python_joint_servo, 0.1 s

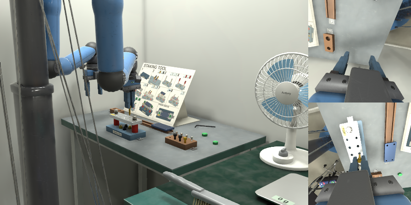R joints -43 -4 110 0 -105 -47, 319 7 135, 0 0 -100, 100 0 0, 12. L joints 24 -14 120 0 -106 -114, 324 322 141, 0 0 -100, -100 0 0, 63. Torso joints 808. Base. Camera -602 -1268 511, 62 75 -23, 77 -64 0
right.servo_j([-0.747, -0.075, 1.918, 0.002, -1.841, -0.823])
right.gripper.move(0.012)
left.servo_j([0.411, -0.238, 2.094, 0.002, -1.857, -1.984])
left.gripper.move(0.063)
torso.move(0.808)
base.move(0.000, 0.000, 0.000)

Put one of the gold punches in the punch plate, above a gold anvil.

right.servo_j([-0.747, -0.078, 1.911, 0.002, -1.831, -0.822])
right.gripper.move(0.000)
